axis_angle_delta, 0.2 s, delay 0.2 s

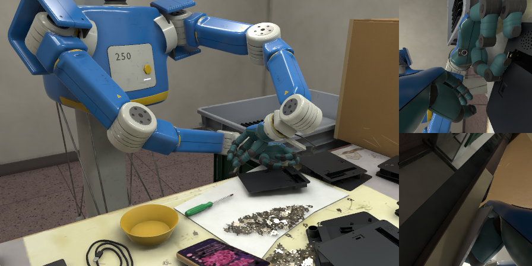R 597 130 779, 83 -55 3, 55 83 12, 6, tips 18 32 106, 18 62 108, 6 43 74. L 489 55 783, -40 -50 -77, 82 -58 -5, 10, tips 15 -34 124, 21 -60 125, 4 -59 125. Base. Camera 1022 -606 1155, -67 66 -33, 70 71 0

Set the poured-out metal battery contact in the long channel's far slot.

right position: 0.0 0.0 0.0; rotation: -0.08 -0.97 -0.23 0.1; gripper: 0.5; thumb: 0.0 0.1 0.0; index: 0.0 0.0 0.0; middle: 0.0 0.0 -0.1
left position: 1.1 0.1 0.7; rotation: -0.93 -0.06 -0.35 2.1; gripper: 3.6; thumb: 0.0 1.7 0.0; index: 0.0 -1.6 0.0; middle: 0.0 -1.6 0.0
base: 0.0 0.0 0.0
